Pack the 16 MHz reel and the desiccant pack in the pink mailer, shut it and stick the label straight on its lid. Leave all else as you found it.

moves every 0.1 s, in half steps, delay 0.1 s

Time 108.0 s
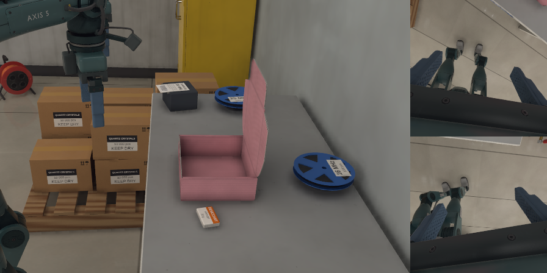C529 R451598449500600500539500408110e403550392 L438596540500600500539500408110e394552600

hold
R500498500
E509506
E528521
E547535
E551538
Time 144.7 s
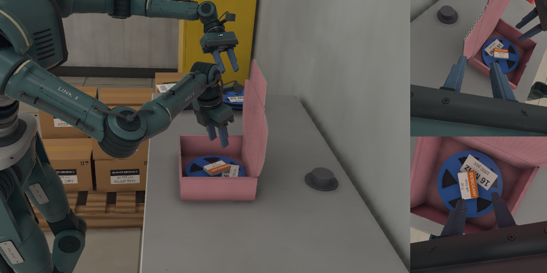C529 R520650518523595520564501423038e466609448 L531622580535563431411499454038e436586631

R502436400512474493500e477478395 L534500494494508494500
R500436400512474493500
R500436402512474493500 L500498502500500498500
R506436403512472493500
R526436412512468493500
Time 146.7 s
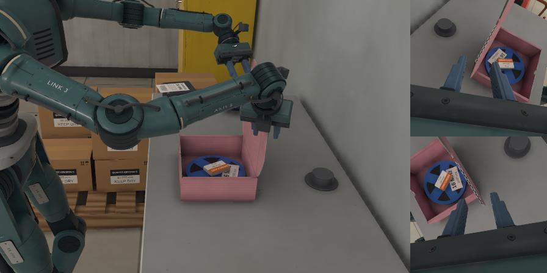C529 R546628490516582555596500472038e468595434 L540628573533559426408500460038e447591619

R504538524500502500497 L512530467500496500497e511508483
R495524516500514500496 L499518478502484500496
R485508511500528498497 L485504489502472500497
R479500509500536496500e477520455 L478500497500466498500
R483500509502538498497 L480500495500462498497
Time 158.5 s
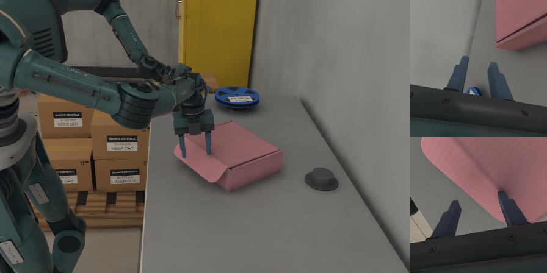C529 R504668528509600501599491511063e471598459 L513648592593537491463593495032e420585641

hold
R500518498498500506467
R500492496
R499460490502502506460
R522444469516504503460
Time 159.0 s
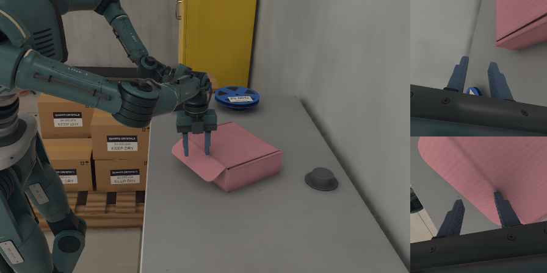C529 R504666527503600500599497511044e471598461 L513649592593537491463593495032e420585641

R547446445528508502460e503480414
R560462430536510502500
R564472428540510501500
R563476426542510501500
R562476428542510501500
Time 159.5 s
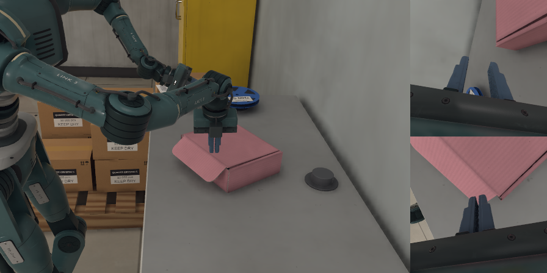C529 R518654511504595530600496502000e469596439 L513648592593537491463593495032e420585641

R554478436536510502500
R543484449528508502500
R524492472514504501500
R509498491504502500500
hold
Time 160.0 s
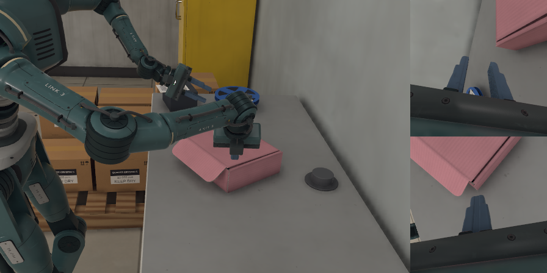C529 R529649498506585553600497494000e464599427 L513648592593537491463593495032e420585641

hold
R498500500
hold
R506510504501494492500 L508512499502502506468
R521528513509484477500 L518534499507506516500
R531542520514476465500 L530558498510508523500
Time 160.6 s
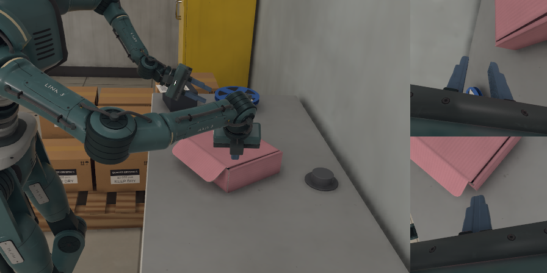C529 R530650498507584553600494495000e464600427 L514649592592538491461592495029e421585641

R537548520515474457500 L536574500512510529500
R538550524515472455500 L538578498512512531500
R536552526515472457500 L534574494510510527500e567494454
R526554526514476463500 L527564488507506518500e555502456
R510556525508484473500 L521552485505504510500
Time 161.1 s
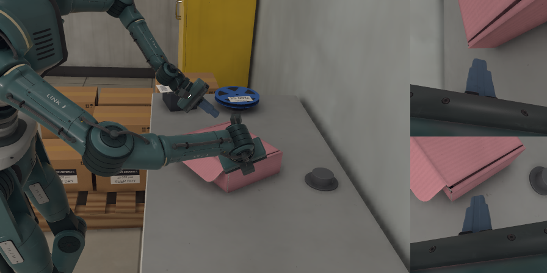C529 R539663504522570567589458515000e461611434 L523668591578561488440579508000e436584632

R496552526505492486500 L515544483
R488546525502496494500 L515538481
R485534515500500498500 L511530483500502500500
R486516499500506500500 L507514488500504500500
R481504485500510500500e485502457 L507502486500510500500
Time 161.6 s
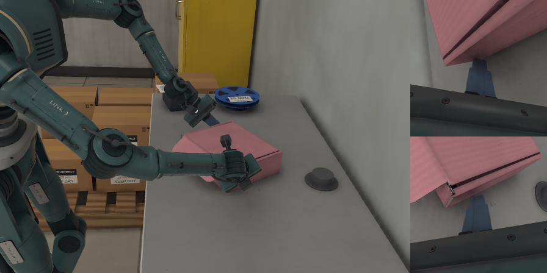C529 R539676510526564572582446519000e459619442 L528680587575565487436576511000e443591624

R473502478500514500500e478502439 L513500479500514500500
R464502472500520500500 L516498473500520500500
R456502471500522500500 L516498469500524500500
R448500471500524500500 L516498465498526500500
R444500474500526500500 L516498463498526500500
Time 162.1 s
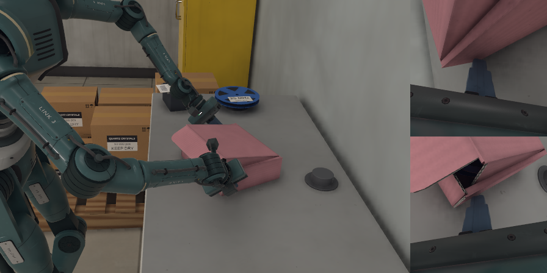C529 R531677504537565567584445507000e452619426 L531680581573565476439576521000e444592621

R442500478502526500500 L514498463500526500500
R443500482502526500500 L512500463500526500500
R443498484502526502500 L510500461500526500500
R445498485502526500500 L508500461500526500500
R449498487502524500500 L506500464498524500500
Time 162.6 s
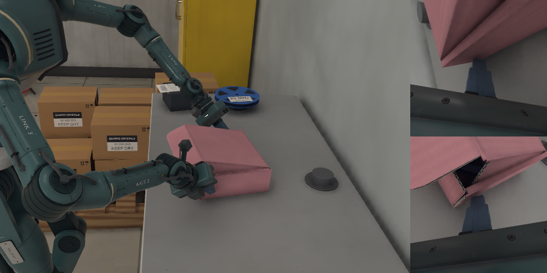C529 R515677497551565556583446487000e438622412 L535680572564565460445576535000e446596617

R453498491502522500500 L504500468498522500500
R466498494502518500500 L500500474500518498500
R476500498500514500500 L501498482500512498500
R485496491500508500500 L500494496500508500500
R497484478 L499484514
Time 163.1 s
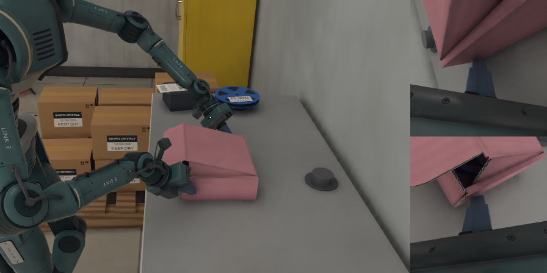C529 R503676494561564546579445472000e423630411 L536680565556565449453576544000e448600613

R502478466 L500474532
R504476466 L498474536
R502482474 L500482528
L501492512
hold
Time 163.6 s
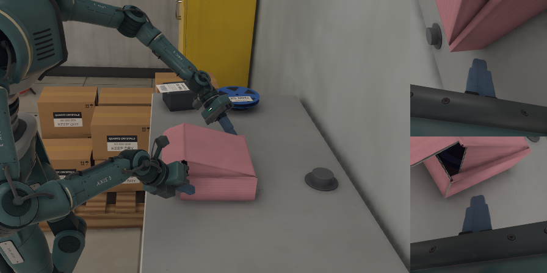C529 R503671487562564546579445471000e422626405 L535675571555565448453576545000e446596617

hold
hold
R474492498497496492540 L483480519496484494532
R446486497493490482540 L466456540489466487500
R420478495490484471540 L453440555487456481500
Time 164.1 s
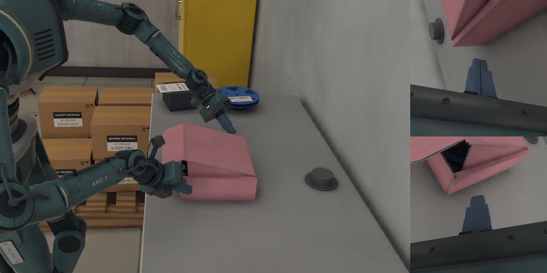C529 R499670487563562546577442473000e420625404 L533672574561562451452579539004e444595620

R408470500490480465540 L450436557485454481500
R407466516487476459540 L450434559485452481500
R416464539485474455540 L450436561485452479500
R440464572483472453540 L453442555487458481500
R468464594483474455540 L461452547489464485500
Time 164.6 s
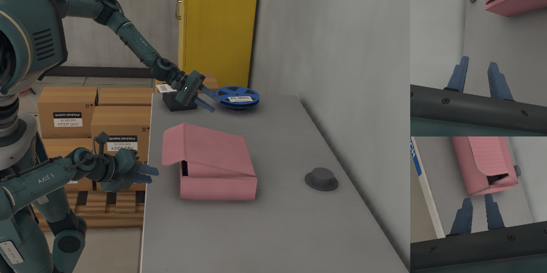C529 R476661492572544554554416497026e399625399 L520654590588543477458590507032e421593639

R491468607487476459540 L480472525493480490500
R503472604488478463540 L495492508498494496500
R504478588490482471540
R502484564493486478535
R502492534
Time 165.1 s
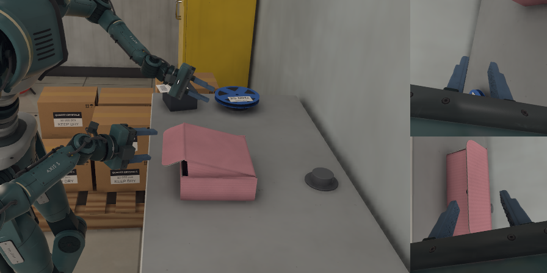C529 R474654518572526564521403515071e402638414 L516649594592537487463593498032e413593642

hold
R500500500
R498500498500500500500
hold
hold
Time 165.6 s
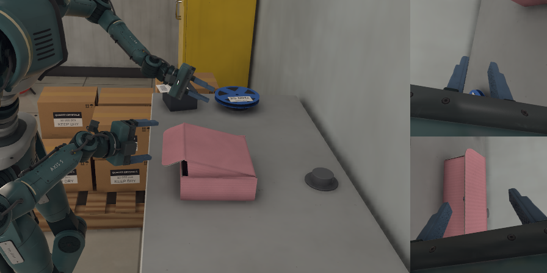C529 R474653520572524565518403517092e404640417 L516649594592537487463593498032e413593642

R524508494
R548514491
R550510493
R540504495 L500500500
R534500500
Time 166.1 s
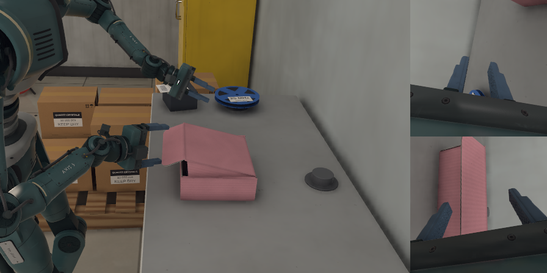C529 R483655519572524565518403516092e408639417 L516649594592537487463593498032e413593642

R530498500
R518490501
R504482500
R500468500
R502456500
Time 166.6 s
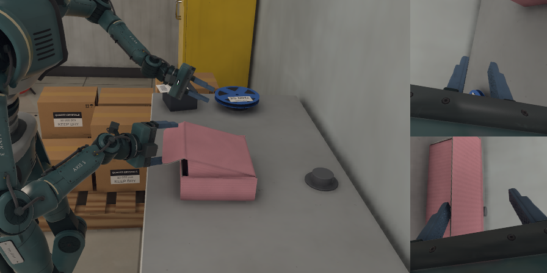C529 R488652519572524565518403516092e414638417 L516649594592537487463593498032e413593642

R506444500
R510438499
R516434501
R522434501
R524436500
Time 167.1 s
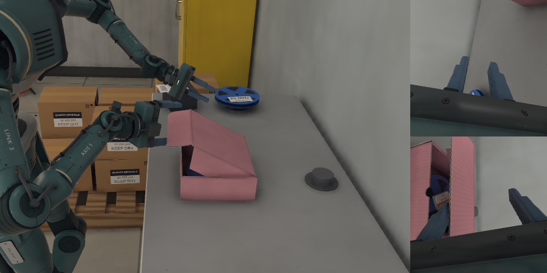C529 R490636519571524566518403516092e423633414 L516649594592537487463593498032e413593642

R520442501
R512448499
R502456498
R489476489
R474494476
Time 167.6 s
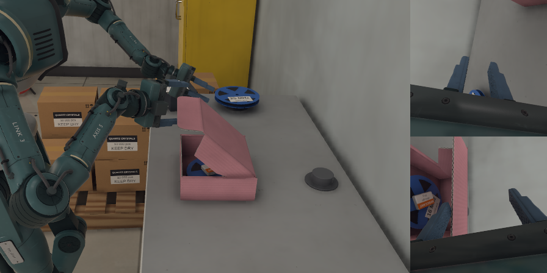C529 R493622519571524566518403516092e433627413 L516649594592537487463593498032e413593642

R462494464
R457484461
R462480464
R470482472
R483490485
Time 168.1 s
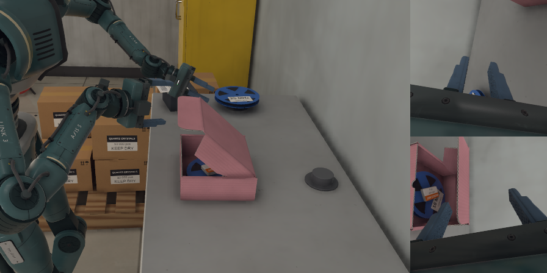C529 R483619510571524566518403517092e426622404 L516649594592537487463593498032e413593642

hold
hold
R502500500
R504498502500502502480
R519498511495512516500
R533498522486520533500
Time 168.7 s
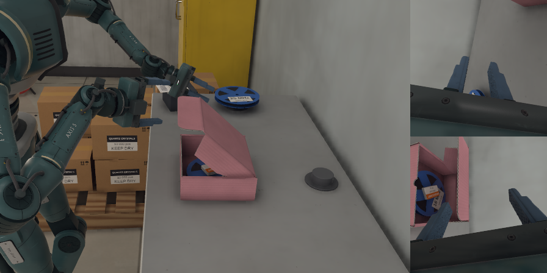C529 R482618509572525565518403516091e425621402 L516649594592537487463593498032e413593642

R540496530481526545500
R542496531479528551500
R540496532477530552500
R540494532477530552500
R538494532477530554500e578448619
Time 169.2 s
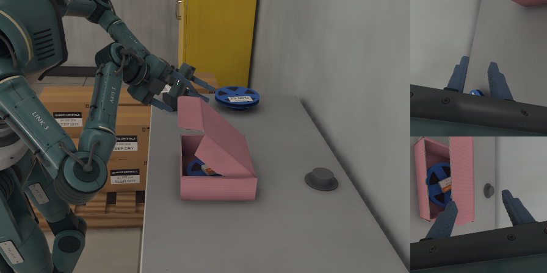C529 R493617516566562542559422522072e452621430 L516649594592537487463593498032e413593642

R538494530477530554500e572422598
R536490530477530552500e565400580
R536490528477530550500e553392573
R532490526481528545500e536400566
R525490522484524537500e520420555
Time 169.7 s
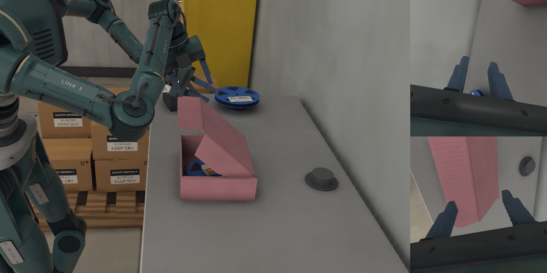C529 R503615525533594510593466513072e470599456 L516649594592537487463593498032e413593642

R515492511491514521500e508454534
R506498502
hold
hold
hold
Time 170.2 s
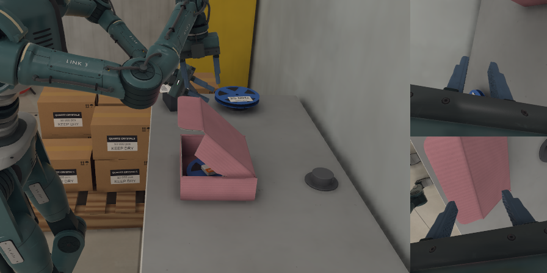C529 R506613528516599501599484504072e473588464 L516649594592537487463593498032e413593642

hold
R498524502e501500492
R494550504e501504486
R494566506e499510484
R492572506500498502500e497516486
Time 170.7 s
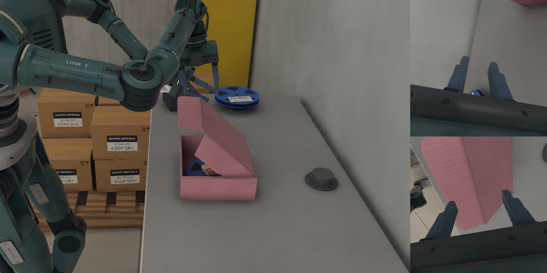C529 R506621529517599501599483504072e473589462 L516649594592537487463593498032e413593642

R490564505e495522490
R488550503
R492536501
R498530500
R506530500
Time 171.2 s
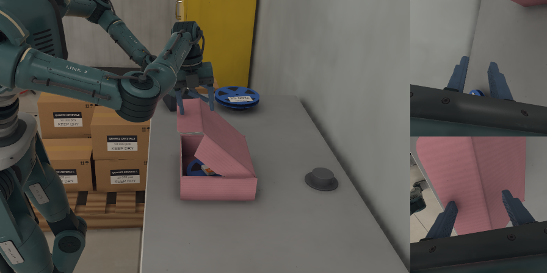C529 R503635530516599501599484505072e472594460 L516649594592537487463593498032e413593642

R512534499
R518532501
R522528501500500500496
R518524501500500504500
R514522499500500506487
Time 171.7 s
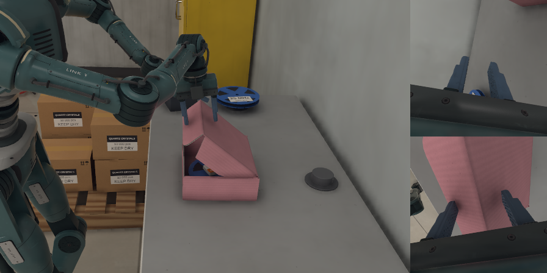C529 R507643530515599501599485505068e471597461 L516649594592537487463593498032e413593642

R510514499500500498500
R508508499499500490500
R504502502501500492497
hold
R502502500
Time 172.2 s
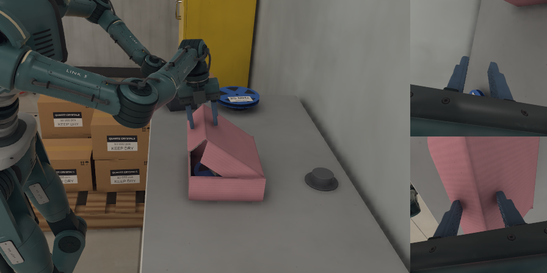C529 R509645530517599501598483504055e471598461 L516649594592537487463593498032e413593642

hold
R502502500500500498495
R502504500500502494500
R504504500499504488490
R506506500499504480500
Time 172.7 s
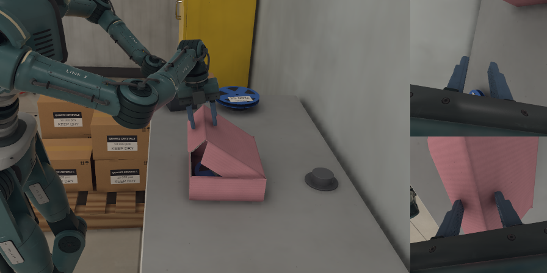C529 R509645530520598501598480503047e471598461 L516649594592537487463593498032e413593642

R508506499500502474497
R508506501500500472500
R508504499500500470495
R508504499500498470500
R506504502500498476500
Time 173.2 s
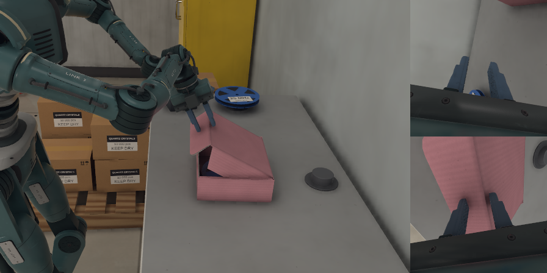C529 R511647530544590500590456502035e470600458 L516649594592537487463593498032e413593642

R504504502501500486500
R502502500
hold
hold
hold
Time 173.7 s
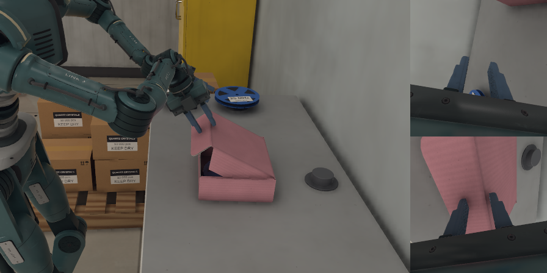C529 R511647530551586501586449502035e470601456 L516649594592537487463593498032e413593642

R490482499500500500535 L511500483507514510492e518478499
R476462498500500500540 L522500467515530517500
R460456499500500506540 L526496460519538519500
R450460499499500512540 L521498459519540521500
R438466498499500520534e504488502 L523496458519540521500
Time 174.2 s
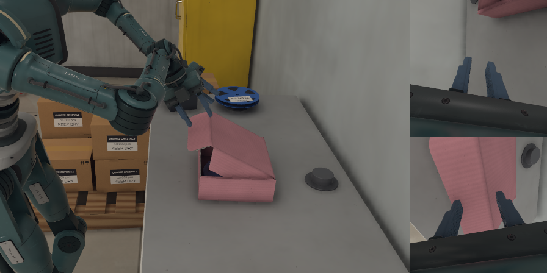C529 R506641530550587501587450502054e470599455 L519649588584547475455588514024e420587641

R422478495498500528500e502494500 L523496458521540521500
R425486493498500528500e502496500 L522496469519534519500
R445490493499500522500e502494498 L515496483515524513500
R462494496499500516500e506482496 L511496487509516509500
R466494498499500514500e506480498 L509498487509514509500e530468466
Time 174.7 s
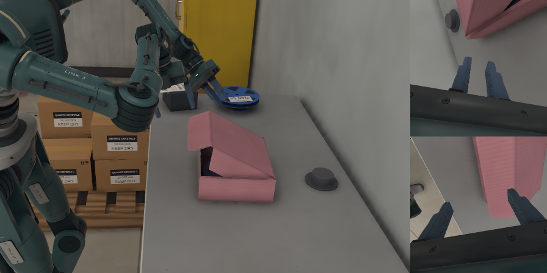C529 R488634528529596501596471503088e471597455 L525648579563566459451575545024e439563629

R466494498499500514500e506482498 L509500485509516509500e524480470
R466494496501500516500e506482496 L509502485511518511500e524486470
R458492495501500518500e506478496 L515498477515526515500e533486458
R452490495499500520500e506476496 L522494465519538521500e542492443
R466494496499500514500e504484500 L525494458521544523500e548510437
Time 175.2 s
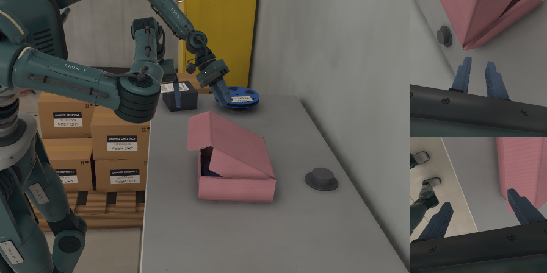C529 R477632528515599500599485504088e473592454 L529647573546577456454563562024e447558619

L524496462523544523500e546524435
L520496467521540521500e542538439
L518494471517534519500e538546439
R500500500 L509498483511520513500
hold
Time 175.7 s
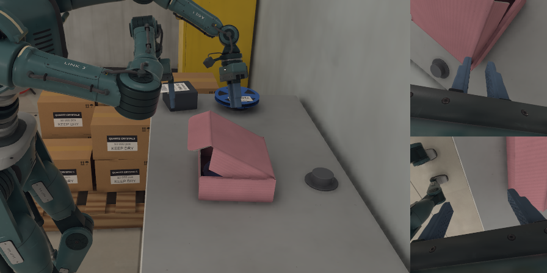C529 R474632527511599500599489504088e473590454 L535645564514591461471542586024e459565602

hold
hold
hold
B503502500
B513506500
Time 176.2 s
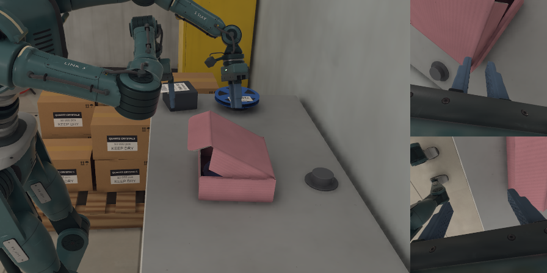C529 R474631527511599500599489504088e473590454 L535645564512591461471541587024e460566600

B527512500
L506504502 B540517499
B548521499
B550522499
B546520499
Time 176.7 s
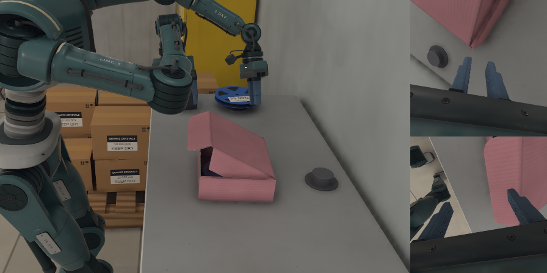C529 R492632537511599500599489503088e488590462 L553645574512591461471541587024e476566608

B537516499
B524511500
B510505500
hold
hold
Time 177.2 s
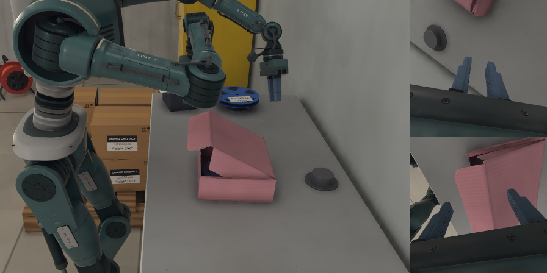C529 R506632544510599500599490503088e505590471 L567646581512591461471541587024e493566617

hold
hold
hold
hold
hold
hold
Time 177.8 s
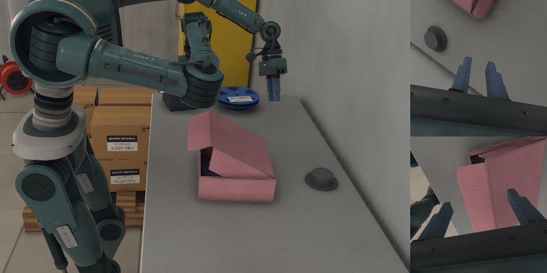C529 R505631544511599500599489503088e504590470 L566645580512591461471541587024e492566616

L502520476500500500476e503520492
L503540450e511540479
L503556430e516546463
L505560423e516546447
L503564420e512550441
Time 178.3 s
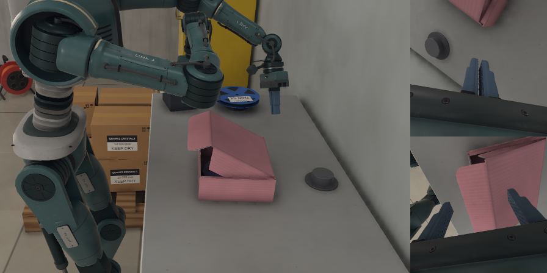C529 R506632544511599500599489503088e504590470 L567654569512591461471541587000e494573612

L503564424500498498500
L498562440
L493558456
L488550469
L482540477
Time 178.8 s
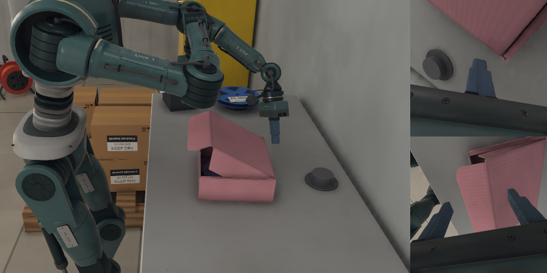C529 R506632544511599500599489503088e504590470 L567670554513591461471541587000e496586597

L479524489
L476508498
L476500502
L474500500e498488528
L482500499
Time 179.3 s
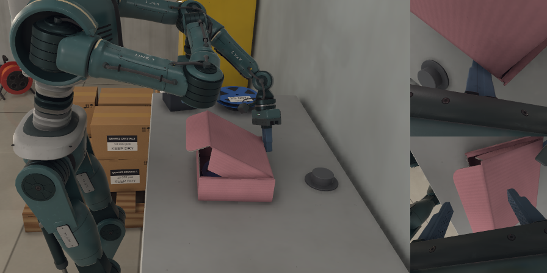C529 R506632544511599500599489503088e504590470 L561675550514591461471541587000e496586599

L492500499
hold
hold
R500526500500498500496e502492494
R500554498500496498500e499500492
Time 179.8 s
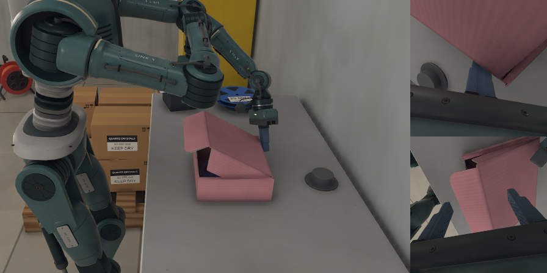C529 R506632544511599500599489503088e504590470 L559675550513591461471541587000e496585602

R500564496502496494500e495516490
R498562498501496490500e493526492
R500540498503498482500e496514496
R500516500502500472500
R502502500502500468500
